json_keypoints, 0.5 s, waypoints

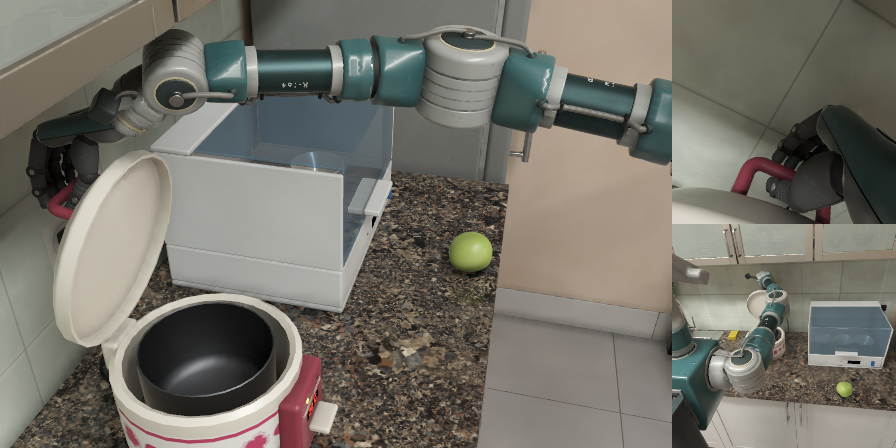R 845 -25 1260, 25 20 -95, 97 -5 24, 13, tips 15 32 125, 21 60 125, 4 60 125, -13 60 121, -27 62 109. Camera 337 584 1687, 22 -81 -54, -97 -26 0
{"arm": {"points": [815.3, -48.7, 1373.8, 829.0, -24.0, 1256.0, 861.0, -25.7, 1264.0], "thumb": [15.2, 31.9, 125.1], "index": [21.1, 59.7, 125.1], "middle": [3.5, 60.0, 125.0], "ring": [-12.8, 60.3, 121.1], "little": [-27.1, 62.3, 109.2]}}

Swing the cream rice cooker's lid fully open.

{"arm": {"points": [808.5, -50.6, 1388.1, 827.1, -26.7, 1270.0, 867.5, -29.5, 1283.6], "thumb": [14.3, 28.6, 123.0], "index": [21.1, 65.5, 125.1], "middle": [3.6, 66.1, 125.1], "ring": [-12.8, 66.4, 121.1], "little": [-27.1, 68.9, 109.1]}}
